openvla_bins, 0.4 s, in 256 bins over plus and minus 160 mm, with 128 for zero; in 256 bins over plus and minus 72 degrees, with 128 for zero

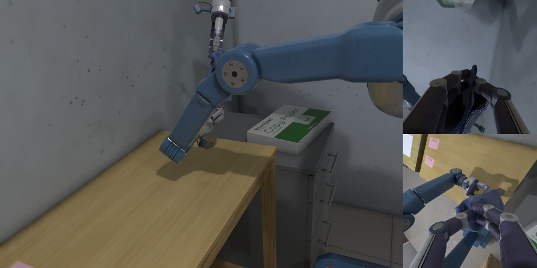R 43 -257 986, -13 99 0, 0 0 100, 0, tips 0 0 143, 12 12 144, -12 16 145. L 48 -94 1062, 51 -57 64, -84 -18 51, 0, tips 0 6 147, 12 -6 148, -12 -6 147. Camera 664, -11 -90 -42

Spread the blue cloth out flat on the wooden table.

131 141 142 119 152 132 0 128 129 128 128 128 128 128 128 128 122 123 118 131 114 151 0 128 128 128 128 128 128 128 128 128
